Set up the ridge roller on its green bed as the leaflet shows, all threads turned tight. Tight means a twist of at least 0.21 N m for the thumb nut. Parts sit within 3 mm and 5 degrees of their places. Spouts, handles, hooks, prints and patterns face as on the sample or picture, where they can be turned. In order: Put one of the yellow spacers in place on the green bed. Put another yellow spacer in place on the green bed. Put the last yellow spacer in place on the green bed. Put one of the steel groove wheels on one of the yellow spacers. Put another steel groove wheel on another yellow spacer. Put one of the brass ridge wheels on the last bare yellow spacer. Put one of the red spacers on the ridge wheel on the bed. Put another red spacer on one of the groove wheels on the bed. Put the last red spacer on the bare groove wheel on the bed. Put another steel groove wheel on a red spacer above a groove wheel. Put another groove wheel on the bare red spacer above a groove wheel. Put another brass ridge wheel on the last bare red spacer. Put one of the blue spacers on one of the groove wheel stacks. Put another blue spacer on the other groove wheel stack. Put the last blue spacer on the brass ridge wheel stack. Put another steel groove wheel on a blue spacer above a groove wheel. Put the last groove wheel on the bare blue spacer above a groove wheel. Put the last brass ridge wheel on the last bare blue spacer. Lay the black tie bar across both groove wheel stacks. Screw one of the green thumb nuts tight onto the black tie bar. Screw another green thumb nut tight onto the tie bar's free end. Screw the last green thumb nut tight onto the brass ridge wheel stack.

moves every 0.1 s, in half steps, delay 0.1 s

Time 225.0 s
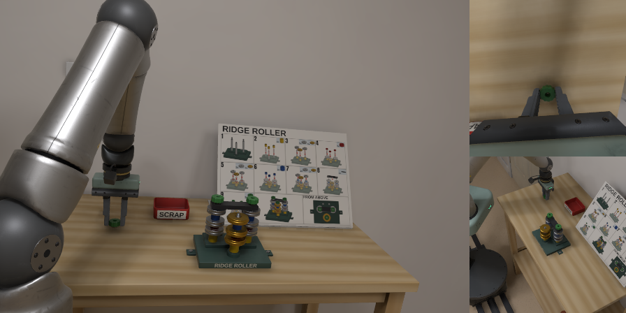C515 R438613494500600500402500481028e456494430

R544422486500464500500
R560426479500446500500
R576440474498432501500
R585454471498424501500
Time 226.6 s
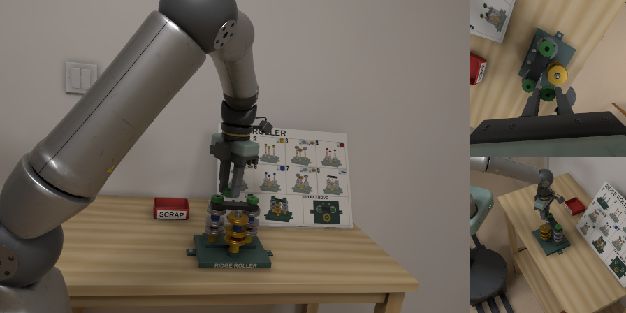C515 R512581471500600500577500437028e492492388

R519538494500482500500
R504524499499494498500
hold
hold
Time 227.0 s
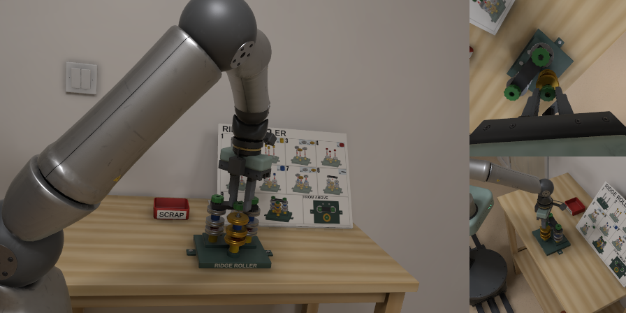C515 R514586470500600500583500444028e495495388

hold
R501506502
R501510502
R498512501
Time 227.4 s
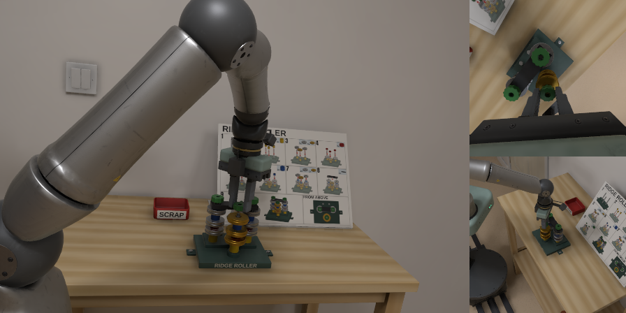C515 R514588470500600500583500444028e495495388

R498508501500508500500
R500504500500544500500
R500500500500582500500
R500500500500598500500
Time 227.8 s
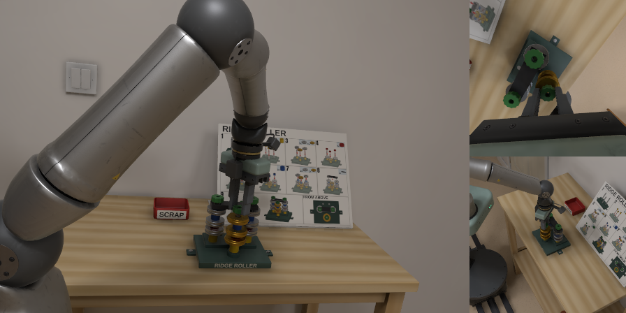C515 R514589470500600500551500414028e492493390

R500500500500600500500
R500502500500600500500
R500502500500600500500
R500502500500600500500e477490514
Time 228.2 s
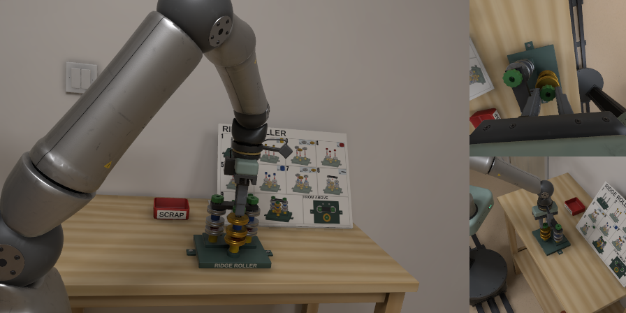C515 R514589470500600500486500401028e485490394

R500502500500600500500
R500502500500600500500
R500502500500600500500
R500502500500600500500
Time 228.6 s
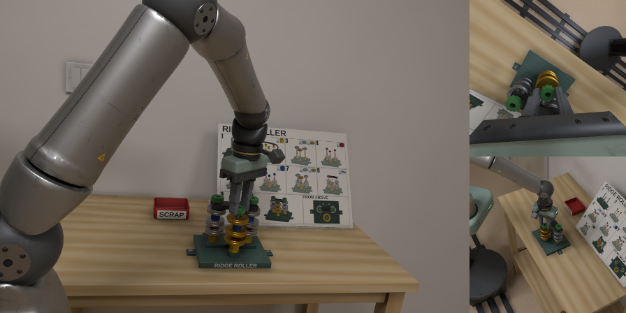C515 R514589470500600500421500439028e480488398

R500500500500600500500
R500500500500600500500
R500500500500600500500
R500500500500602500500
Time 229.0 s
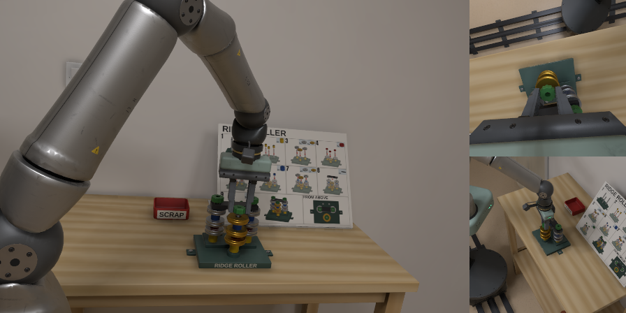C515 R514589470500600500401500512028e475486401

R500502500500602500500
R500502500500600500500e488498510
R500502500500600500500
R500500500500600500500
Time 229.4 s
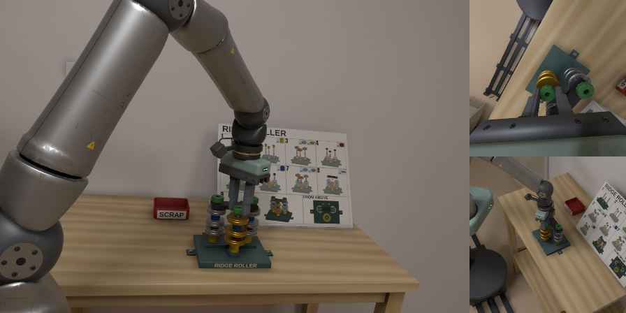C515 R514589470500600500446500584028e472485404

R500500500498600501500
R500500500500600500500
R500500500500600500500
R500500500500600500500
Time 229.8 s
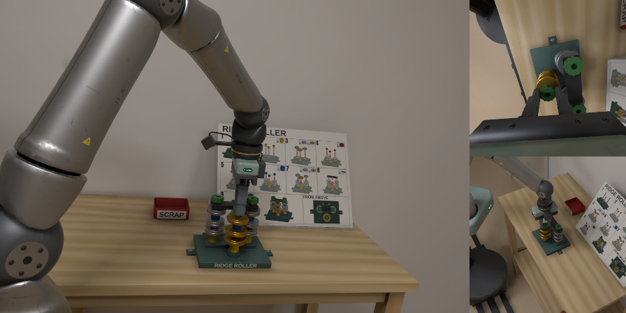C515 R514589470500600500511500599028e468485406

R500500500500600500500
R500502500500602500500
R500502500500602500500
R500502500500600500500
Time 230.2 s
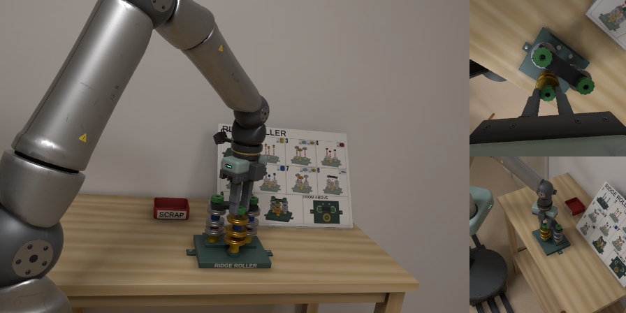C515 R514589470500600500578500562028e465485409

R500502500500600500500e492500509
R500502500500600500500
R500500500500592500500
R500500500500558500500
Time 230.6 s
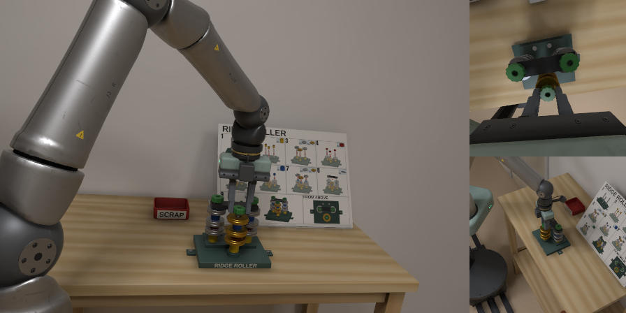C515 R514589470500600500600500492028e462485411

R500500500500520500500
hold
hold
R500500500500500500510
hold
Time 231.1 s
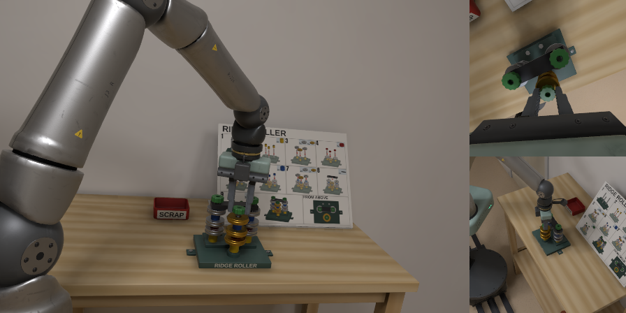C515 R514589470500600500599500483028e462485412

hold
hold
R500500500500476500500
R500500500500436500500
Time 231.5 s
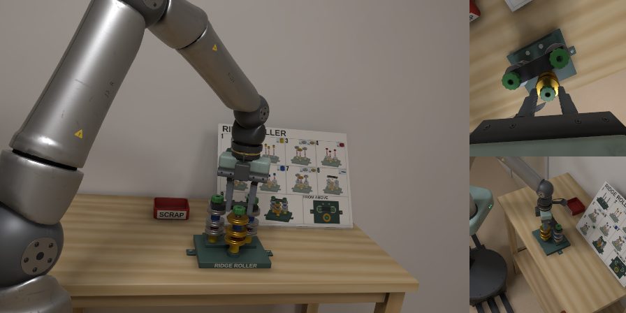C515 R514589470500600500600500498038e462485412

R500500500500408500500
R500500500500400500500
R500500500500400500500
R500500500500402500500
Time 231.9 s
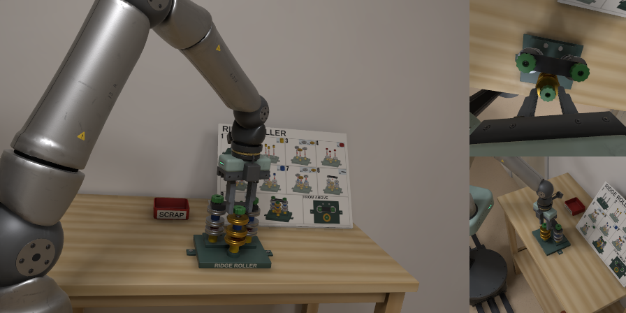C515 R514589470500600500580500560038e465485409

R500500500500402500500
R500500500500400500500e520502485
R500500500500400500500
R502500499500400500500
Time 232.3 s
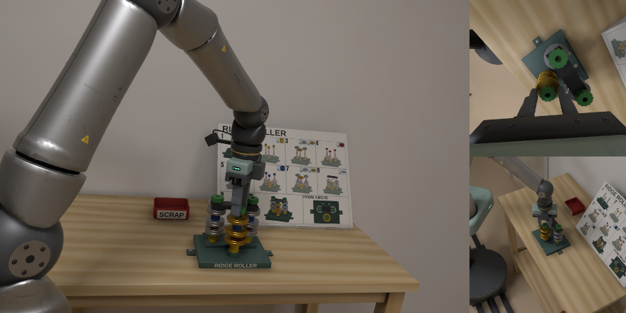C515 R514589470500600500515500599038e468485406

R500502500498400501500
R500500500498400501500
R500500500500400500500
R500500500500402500500
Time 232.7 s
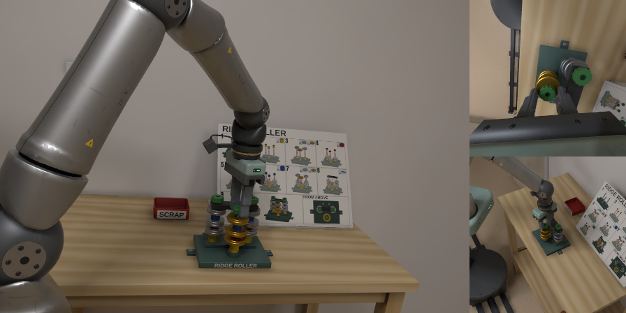C515 R514589470500600500441500581038e471485404

R500500500500402500500
R500500500500400500500
R500500500500400500500
R500500500500400500500e524506484
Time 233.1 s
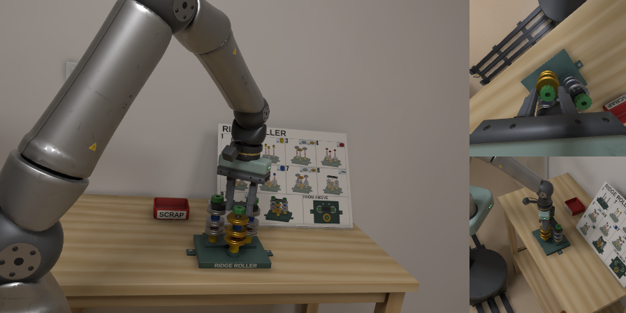C515 R514589470500600500400500508038e475486401

R500500500500400500500
R500500500500400500500
R498500501500400500500
R500500500500400500500
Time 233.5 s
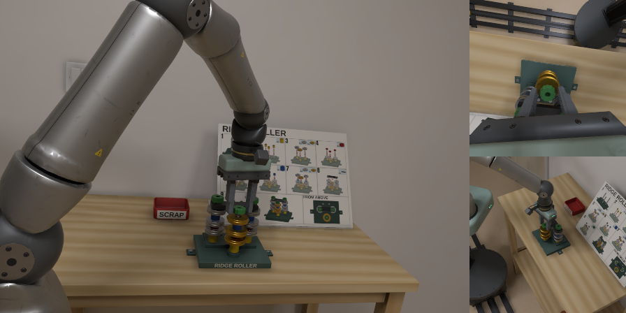C515 R514589470500600500418500443038e480487398

R502500499500402500500
R500500500500402500500
R500500500500400500500e530514482
R500502500500400500500
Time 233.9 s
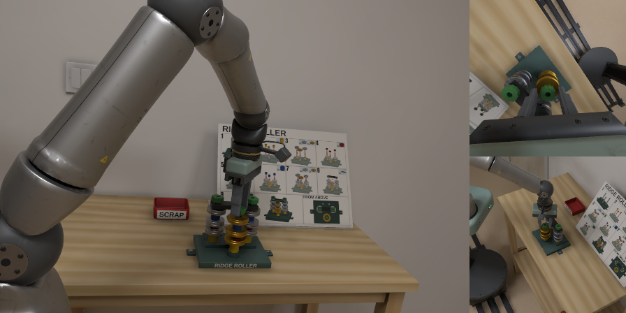C515 R514589470500600500481500402038e485490394

R500500500500400500500
R498500501500400500500
R500500500500424500500
R500500500500464500500
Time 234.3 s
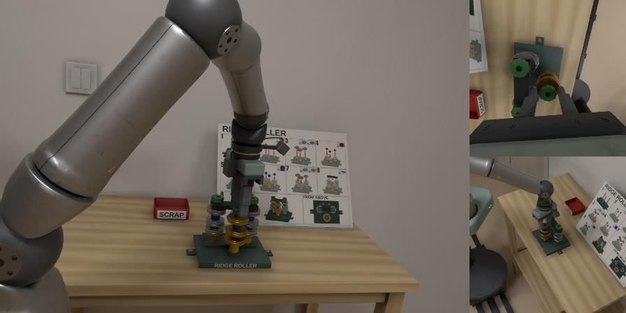C515 R514589470500600500549500413038e491493391

hold
R500500500
R500500500500502500480
R500500500
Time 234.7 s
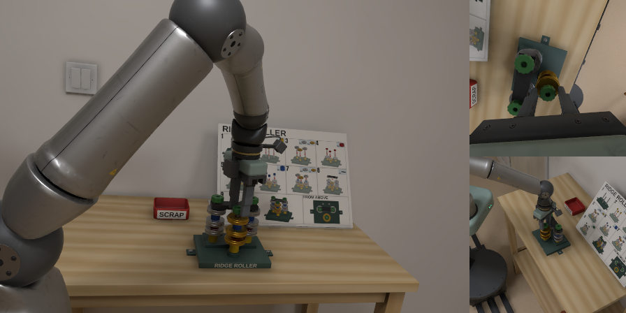C515 R514589470500600500552500415031e491493391

hold
hold
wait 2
R500500500500546500500
R500502500500592500500
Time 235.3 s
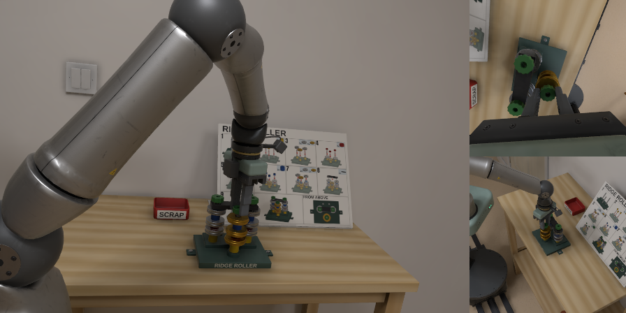C515 R514589470500600500539500408029e490492391

R500502500500606500500
R500502500500608500500
R500502500500608500500e476490516
R500502500500608500500
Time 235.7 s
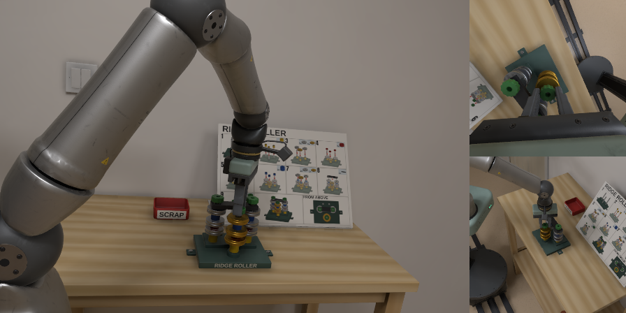C515 R514589470500600500458500409029e483489396

R500502500500608500500
R500502500500606500500
R500502500500606500500
R500500500500608500500
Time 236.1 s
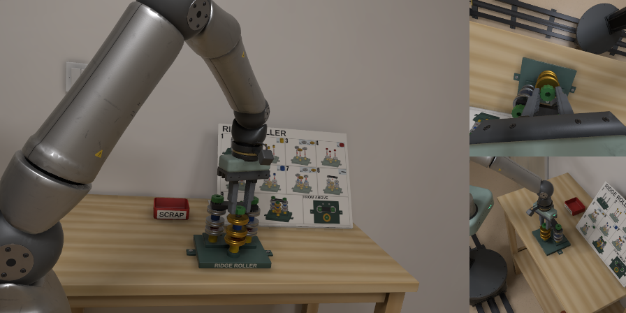C515 R514589470500600500405500470029e478487399

R500500500500608500500
R500500500500608500500
R500500500500608500500
R500500500500608500500
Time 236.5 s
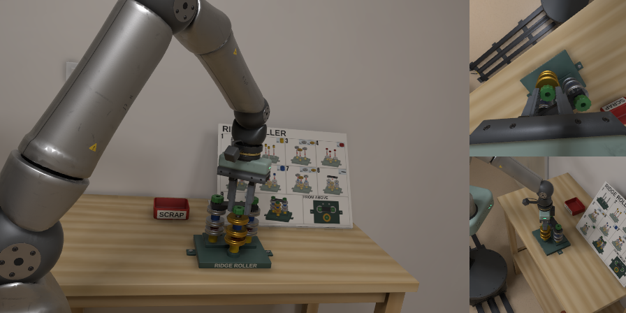C515 R514589470500600500414500551029e473486403

R500502500500608500500e488498510
R500502500500608500500
R500502500500608500500
R500502500500608500500
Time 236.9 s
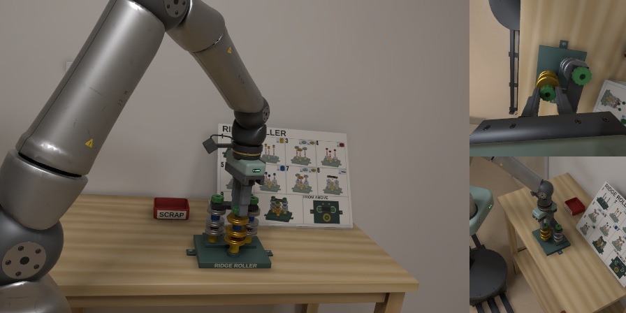C515 R514589470500600500480500598029e470485405

R500502500500606500500
R500502500500606500500
R500502500500608500500
R500500500500608500500
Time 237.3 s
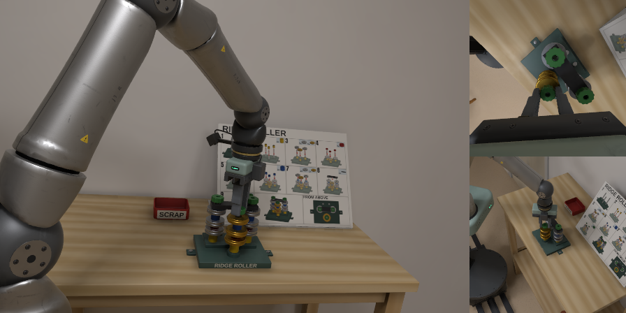C515 R514589470500600500559500581029e466485408

R500500500500608500500
R500500500500608500500
R500500500500608500500e490500509
R500500500500600500510
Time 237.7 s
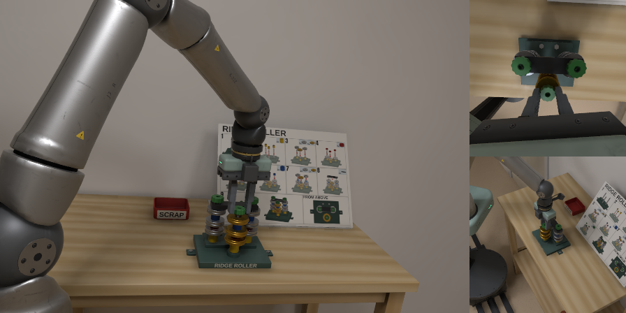C515 R514589470500600500599500511029e463485411

R500500500500560500500
R500500500500520500500
hold
hold
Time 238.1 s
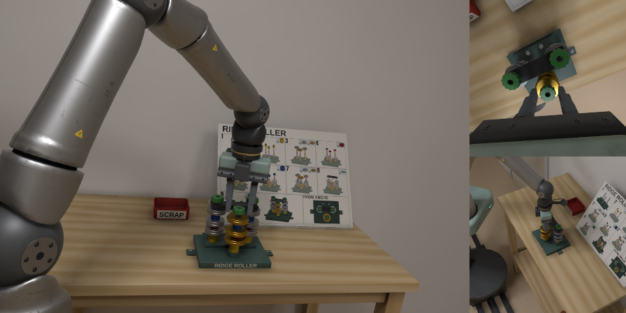C515 R514589470500600500599500484039e462485412

hold
R500502500500454500500
R500502500500408500500
R500500500500394500500
R500498500500392500500
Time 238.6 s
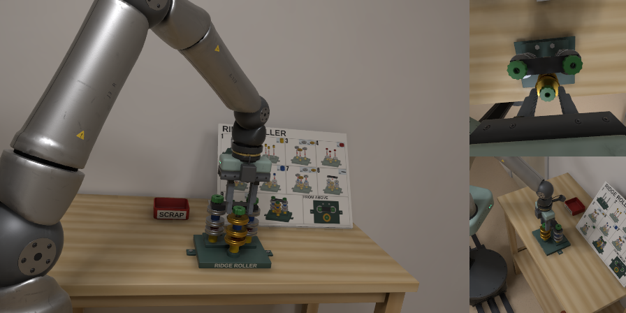C515 R514589470500600500592500538039e464485410

R500500500500392500500
R500500500500392500500
R500500500500392500500
R500500500500394500500e520502483
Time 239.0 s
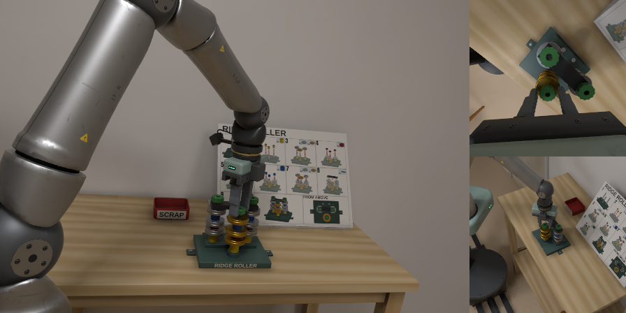C515 R514589470500600500533500594039e467485408

R500500500500394500500
R500500500500392500500
R498500501500392500500
R500500500500392500500
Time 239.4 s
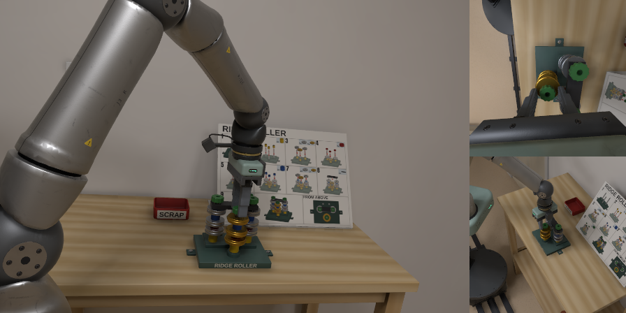C515 R514589470500600500453500588039e471485404

R502500499500392500500
R500500500500392500500
R500500500500394500500
R500500500500394500500e524506484
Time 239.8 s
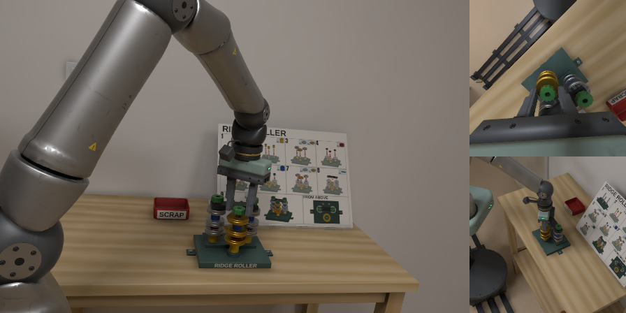C515 R514589470500600500401500514039e475486402

R500500500500392500500
R500500500500392500500
R500500500500394500500
R500500500500394500500
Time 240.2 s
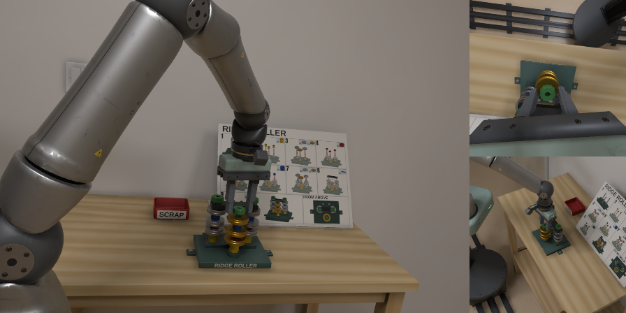C515 R514589470500600500417500445039e480487398

R500502500500392500500
R500500500500392500500
R500500500500392500500e531514478
R500500500502400499500
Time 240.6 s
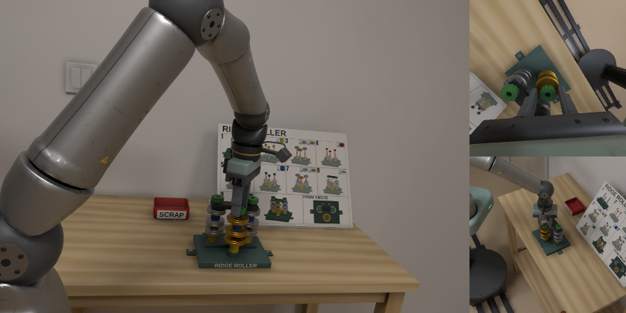C515 R514589470500600500486500401039e486490394

R500500500502440499500
R500500500500480500500
hold
R500500500500502500480
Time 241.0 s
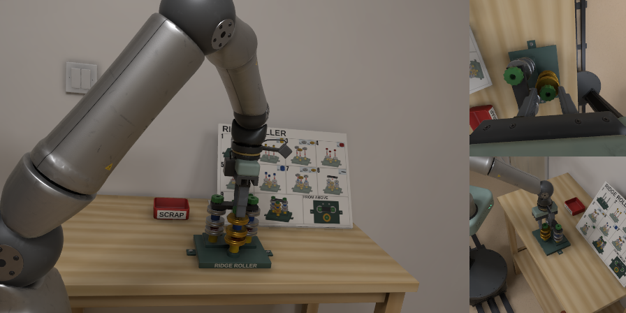C515 R514589470500600500513500401039e488491393

hold
R500500500500500500500
hold
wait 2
R500500500500546500500
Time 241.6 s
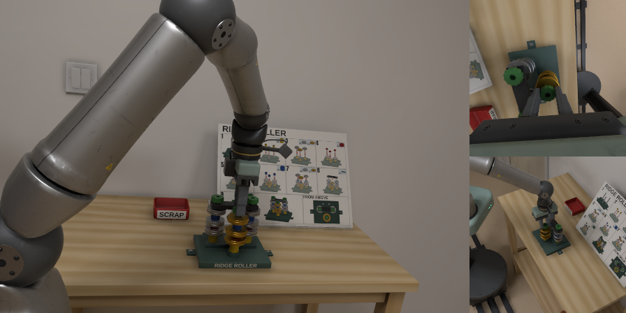C515 R514589470500600500513500401028e488491393

R500500500500592500500
R500500500500606500500
R500500500500608500500
R500500500500608500500
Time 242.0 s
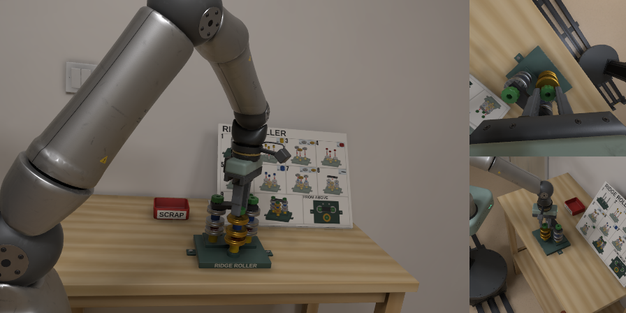C515 R514589470500600500440500420028e482488397

R500500500500608500500
R500500500500608500500
R500500500500608500500
R500500500500608500500e487496512
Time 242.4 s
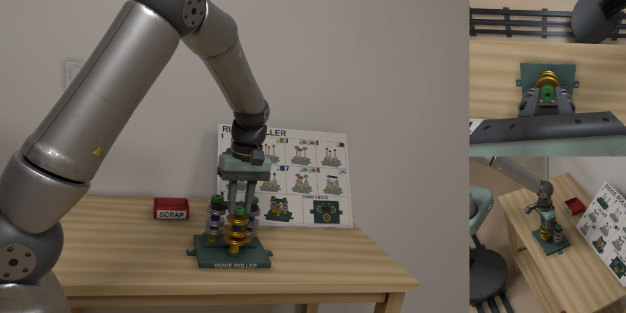C515 R514589470500600500400500501028e476486401

R500500500500608500500
R500500500500606500500
R500500500500606500500
R500500500500608500500
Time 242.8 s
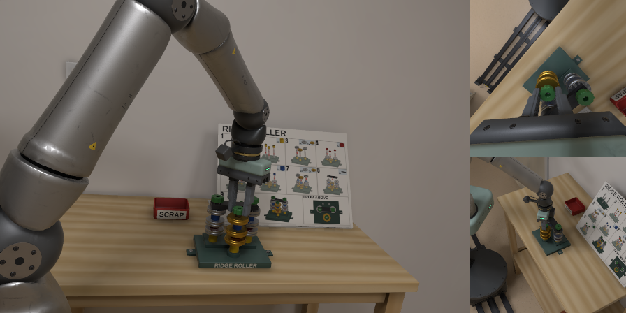C515 R514589470500600500426500567028e472485403

R500500500500608500500
R500500500500608500500
R500500500500608500500
R500500500500608500500
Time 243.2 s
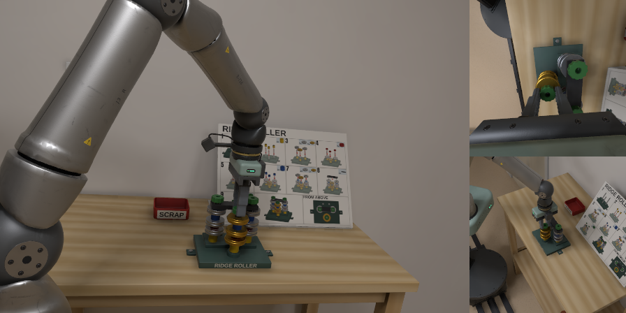C515 R514589470500600500511500599028e468485407

R500500500500608500500
R500500500500608500500
R500500500500608500500
R500500500500608500500e490500507
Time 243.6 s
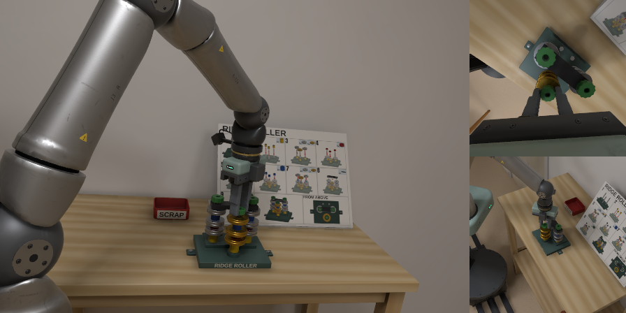C515 R514589470500600500574500567028e465485410

R500500500500606500500
R500500500500606500500
R500500500500600500510
R500500500500562500500
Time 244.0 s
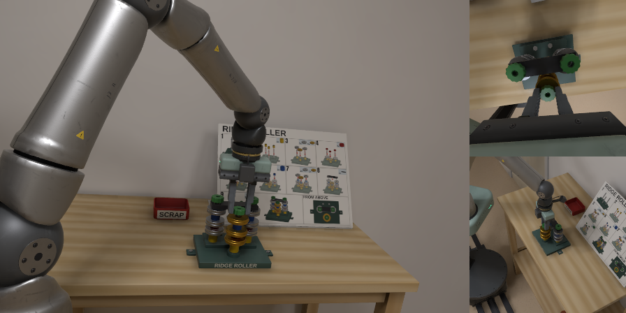C515 R514589470500600500600500493038e462485412

hold
hold
R500500500500500500500
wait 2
R500500500500454500500
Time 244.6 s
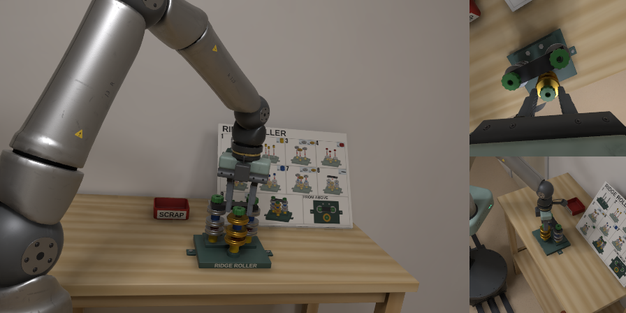C515 R514589470500600500599500483038e462485412

R500502500500408500500
R502500499500394500500
R500500500500392500500
R500500500500392500500
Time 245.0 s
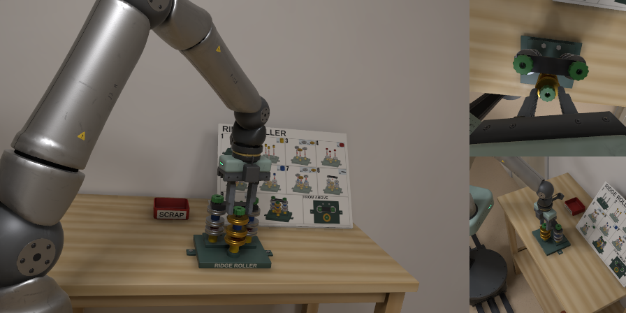C515 R514590470500600500576500565038e465485410

R500500500500392500500
R500500500500392500500e519500481
R500500500500392500500
R500500500500392500500
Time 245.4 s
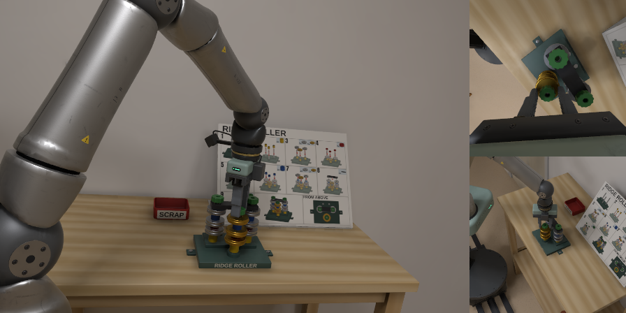C515 R514589470500600500503500600038e468485407

R498500501500392500500
R499500498500394500500
R502500499500394500500
R500500500500392500500
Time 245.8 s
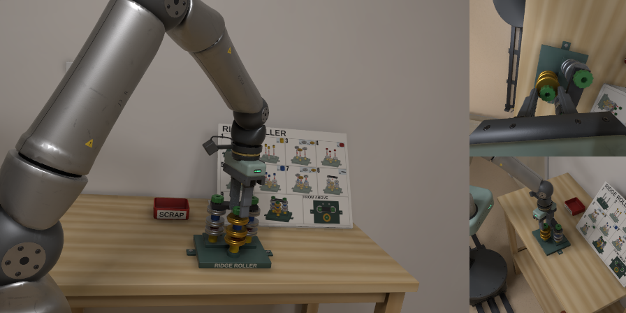C515 R514589470500600500436500576038e472485404

R500500500500392500500
R500500500498392501500
R500500500498394501500e524506484
R500500500500394500500
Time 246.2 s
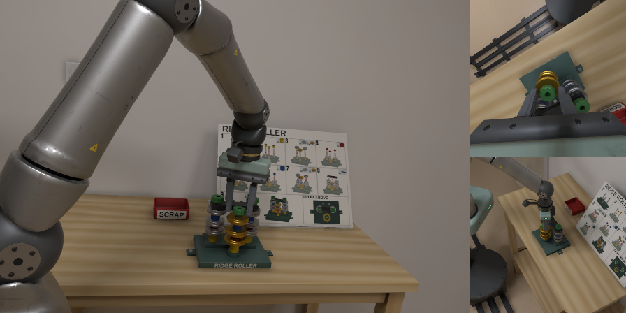C515 R514589470500600500400500504038e476486401

R502500499500392500500
R500500500500392500500
R500500500500394500500
R500500500500394500500
